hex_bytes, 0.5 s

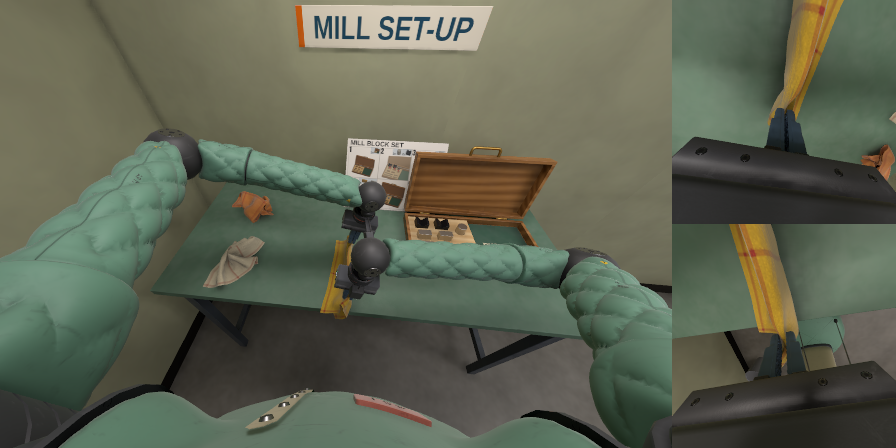R 35 630 292, -20 98 2, 97 20 -10, 8. L 57 630 500, -21 98 2, -97 -21 10, 2. Base. Head 3 47. Camera 1587, 0 74 67, 100 0 0

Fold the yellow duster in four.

7FF9D08E19D57EE808F317FD6348E16388077FDFFF800800800800800
